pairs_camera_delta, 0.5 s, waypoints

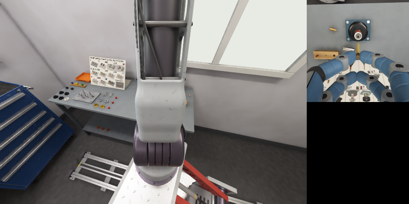R 20 -206 659, 0 69 73, -97 -17 17, 2, tips 19 -9 146, 18 10 146, -18 3 147, -18 -7 146. Base. Camera 1518, 0 -69 -72

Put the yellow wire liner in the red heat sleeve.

position x=+0 y=+59 z=+62 rotation rx=+0.1 ry=-0.2 rz=+0.1 grip=-2 thumb thumb_x=+0 thumb_y=+10 thumb_z=-5 index index_x=+0 index_y=-15 index_z=-7 middle middle_x=+0 middle_y=-17 middle_z=-9 ring ring_x=+0 ring_y=+16 ring_z=-8 | base forward=+0 left=+0 turn_left=+0.0
